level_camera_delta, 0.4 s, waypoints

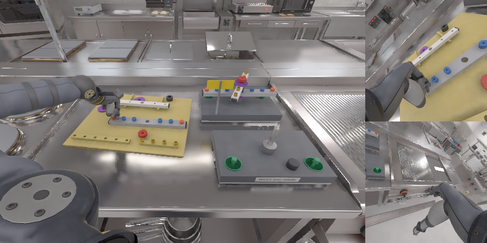R 516 150 3, 0 100 0, 66 0 75, 96, tips 15 -12 123, 21 106 124, 4 106 125, -13 107 122, -28 104 102. L -274 459 585, 0 100 0, -14 0 -99, 0, tips 21 -44 80, 17 -48 125, 6 -44 75, -10 -40 66, -23 -38 59. Base. Head 41 39. Camera 500, 0 64 77, 100 0 0

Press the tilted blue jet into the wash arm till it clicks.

R500499500 L482474505500500500500t500499500i500500500m500500500r500500501l500500500 B500500500
